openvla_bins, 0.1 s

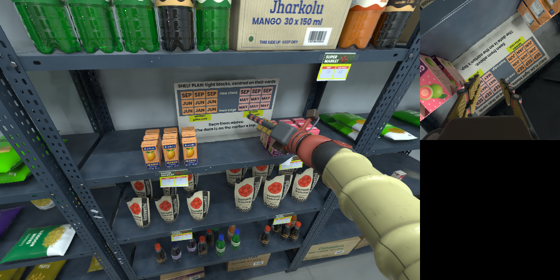R 169 -66 601, -35 -40 85, -78 -38 -50, 50. Base. Head -10 32. Camera 397, 0 -85 -53

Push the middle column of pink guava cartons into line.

127 130 130 124 124 141 97 128 128 128 128 128
